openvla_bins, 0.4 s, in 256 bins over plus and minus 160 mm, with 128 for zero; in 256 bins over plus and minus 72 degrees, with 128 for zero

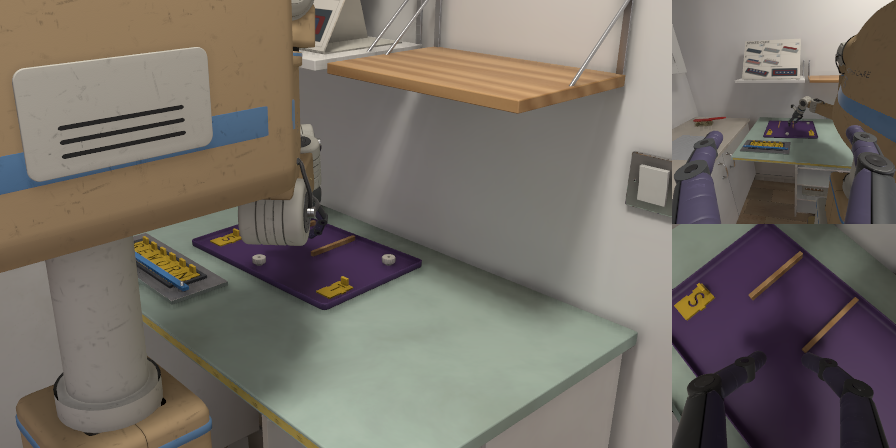R -75 14 1456, -2 62 78, 100 5 -2, 37, tips 0 -27 146, 0 26 147. L -618 -145 833, 67 -21 71, 75 23 -63, 126, tips 0 75 146, 0 -74 147. Base. Camera 614, -1 -93 -37

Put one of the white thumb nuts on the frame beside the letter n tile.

206 133 121 126 152 137 74 128 128 128 128 128 128 128 128 128 128 128 128 255 128 128 128 128 128 128 128 128 128
